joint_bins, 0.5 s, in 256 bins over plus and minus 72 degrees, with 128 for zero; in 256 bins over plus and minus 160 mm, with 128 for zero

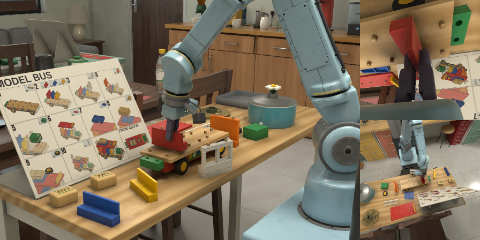R joints -32 17 -19 125 -2 34 -2, 465 105 105, 18 0 -98, -3 100 0, 6. Torso joints 433. Camera -273 1010 485, 59 -76 -28, -79 -62 0

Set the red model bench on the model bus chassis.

129 130 129 129 130 125 128 2 128
